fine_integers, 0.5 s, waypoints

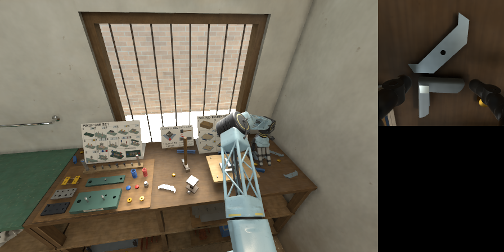R 724 -504 34, 0 0 -100, -99 11 0, 89, tips 0 -58 176, 30 124 158, 0 55 178, -30 122 159. Base. Head -12 33. Camera 27 185 837, 82 -18 -55, -21 -98 0
72382,-50434,3362,20894,-23434,-66,8917,0,-5773,17588,3034,12369,15797,0,5474,17797,-3034,12238,15911,0,0,0,-2116,5842

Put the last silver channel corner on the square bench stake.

72420,-50439,2373,20895,-23440,-56,7806,0,-5119,17588,3034,12530,15705,0,4768,17791,-3034,12438,15711,19,0,-1,-2123,5842
